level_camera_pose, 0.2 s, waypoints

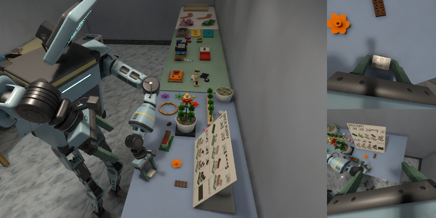R -163 429 388, 55 82 17, 29 0 -96, 110. L -102 951 636, 34 91 -23, -57 0 -82, 63. Base. Camera 1753, -2 63 78, 100 3 0
R459607347555582517529500404110 L475738409534591477443500418063 B500500500

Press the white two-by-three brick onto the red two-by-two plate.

L475737409535591476444500417037
